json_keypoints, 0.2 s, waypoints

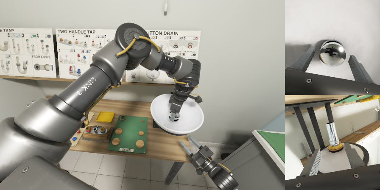R 492 -92 893, 62 79 0, -79 62 0, 56. L 564 2 1005, 0 1 -100, -98 18 1, 80. Base. Head 21 40. Camera 130 31 1470, 72 28 -64, 36 -93 0
{"right": {"points": [418.4, -186.5, 893.6, 522.2, -115.4, 893.2, 462.7, -68.8, 893.2]}, "left": {"points": [564.8, 1.0, 1124.6, 515.1, 10.6, 1004.9, 613.4, -6.9, 1004.4]}, "base": [0.0, 0.0, 0.000], "head": [0.370, 0.691]}

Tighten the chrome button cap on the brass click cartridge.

{"right": {"points": [418.4, -186.5, 893.6, 522.1, -115.4, 893.2, 462.7, -68.7, 893.2]}, "left": {"points": [564.0, 0.5, 1146.5, 514.3, 10.1, 1026.8, 612.7, -7.5, 1026.2]}, "head": [0.369, 0.691]}
